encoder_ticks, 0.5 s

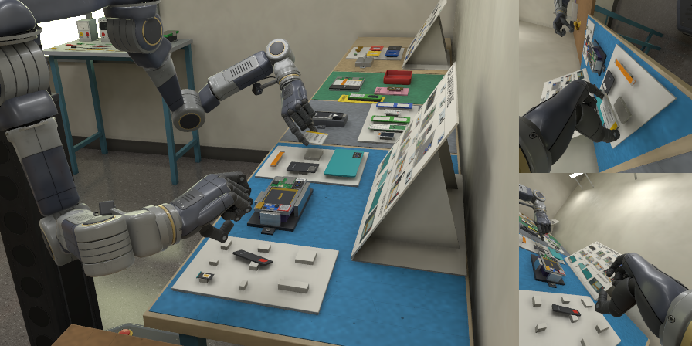R joints 19 18 21 93 83 -98 -71, 477 -210 121, 43 64 -64, 36 53 77, 18, tips 17 24 107, 17 70 108, 6 44 74, -10 40 66, -22 39 59. L joints 75 37 -48 92 77 -95 -110, 466 342 60, 58 -2 -82, 3 100 0, 49, tips 15 -3 124, 15 -91 125, 6 -44 63, -9 -41 57, -20 -38 54. Torso joints 543. Base. Camera 749 -922 528, -29 87 -40, 95 30 -4
2260,2251,2291,3102,2993,934,1242,18,17,24,107,17,70,108,6,44,74,-10,40,66,-22,39,59,2905,2472,1499,3094,2925,964,791,49,15,-3,124,15,-91,125,6,-44,63,-9,-41,57,-20,-38,54,543,0,0,2048

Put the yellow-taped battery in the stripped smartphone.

2260,2251,2291,3103,2993,934,1243,18,17,24,107,17,70,108,6,44,74,-10,40,66,-21,39,59,2841,2401,1431,3256,2840,1019,978,34,15,-19,124,16,-75,126,6,-44,63,-10,-41,57,-20,-38,54,542,0,0,2048
